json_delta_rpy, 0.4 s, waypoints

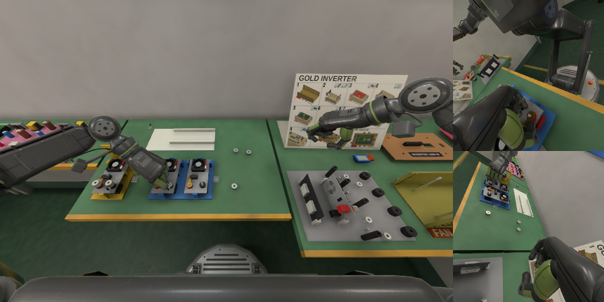R 421 -300 147, 0 0 -100, 57 82 0, 15, tips 17 26 107, 18 67 108, 6 43 74, -10 41 66, -21 39 59. L 339 231 36, 1 -1 -100, 45 89 0, 15, tips 17 -26 106, 17 -68 108, 6 -44 73, -9 -39 63, -22 -40 57. Base. Head 0 50. Camera 98 0 500, 64 0 -77, 0 -100 0

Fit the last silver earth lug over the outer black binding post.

{"right": {"position": {"x": -0.1, "y": 0.1, "z": 0.0}, "grip": 0.16, "thumb": {"thumb_x": -0.1, "thumb_y": 0.0, "thumb_z": 0.0}, "index": {"index_x": 0.2, "index_y": 0.6, "index_z": 0.1}, "middle": {"middle_x": -0.3, "middle_y": 0.1, "middle_z": -0.3}, "ring": {"ring_x": -0.1, "ring_y": -0.2, "ring_z": -0.8}, "little": {"little_x": -0.4, "little_y": -0.1, "little_z": 0.0}}, "left": {"position": {"x": 13.1, "y": 0.5, "z": 48.2}, "grip": 0.16, "thumb": {"thumb_x": -0.1, "thumb_y": 0.0, "thumb_z": -0.1}, "index": {"index_x": -0.4, "index_y": -0.4, "index_z": 0.5}, "middle": {"middle_x": 0.0, "middle_y": -0.1, "middle_z": 0.2}, "ring": {"ring_x": -0.3, "ring_y": -1.1, "ring_z": 2.9}, "little": {"little_x": 1.1, "little_y": 1.1, "little_z": 2.4}}}
